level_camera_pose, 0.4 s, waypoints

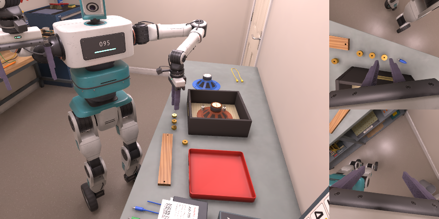R -441 356 700, 0 100 0, -82 0 -57, 128. L 66 639 1003, 0 100 -1, -25 1 97, 35. Base. Camera 717, 1 55 83, 100 -2 0
R390589425500600500418500443128 L516660501500600499475501597035 B500500500

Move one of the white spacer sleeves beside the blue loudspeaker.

L533644493500600500449500586026
